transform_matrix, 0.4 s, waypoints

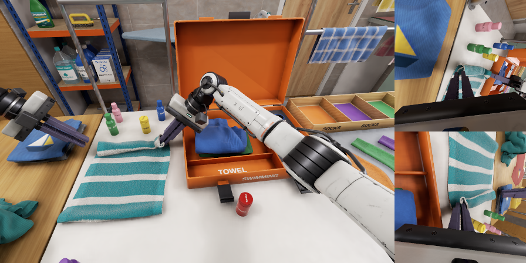R 598 71 829, -1 63 -78, 18 76 62, 4. L 586 317 864, 6 -61 -79, 48 -67 56, 8. Base. Head -5 42. Camera 153 -7 1268, 74 -7 -67, -9 -100 0
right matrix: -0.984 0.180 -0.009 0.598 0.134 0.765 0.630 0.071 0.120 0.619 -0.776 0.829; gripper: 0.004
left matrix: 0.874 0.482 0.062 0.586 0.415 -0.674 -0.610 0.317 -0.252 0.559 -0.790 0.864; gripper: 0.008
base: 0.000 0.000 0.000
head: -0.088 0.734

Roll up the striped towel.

right matrix: -0.983 0.182 -0.008 0.598 0.136 0.763 0.631 0.071 0.121 0.620 -0.775 0.829; gripper: 0.000
left matrix: 0.791 0.608 0.067 0.586 0.512 -0.598 -0.617 0.316 -0.335 0.523 -0.784 0.863; gripper: 0.013
base: 0.000 0.000 0.001
